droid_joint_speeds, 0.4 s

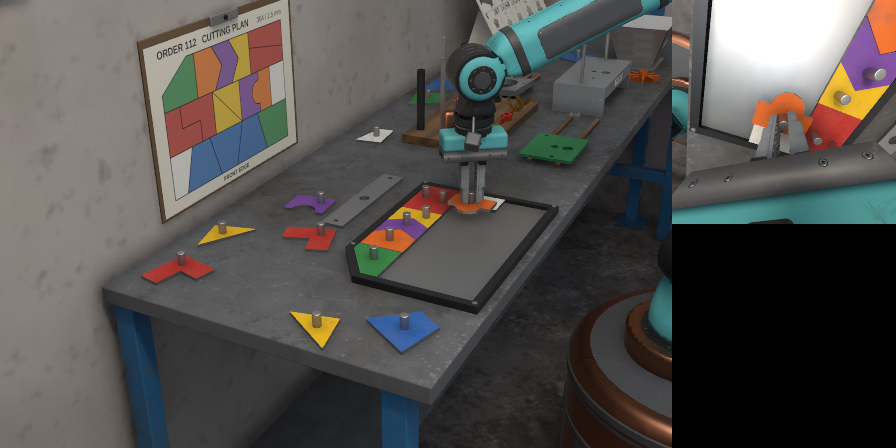R joints -28 -9 124 0 66 93, 475 216 826, 0 0 -100, 91 42 0, 13. Base. Camera 187 1612 1465, 33 -84 -44, -94 -35 -4

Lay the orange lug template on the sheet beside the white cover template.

[0.00, 0.02, 0.04, 0.00, -0.06, 0.00, 1.00, 0.000, 0.000, 0.000]
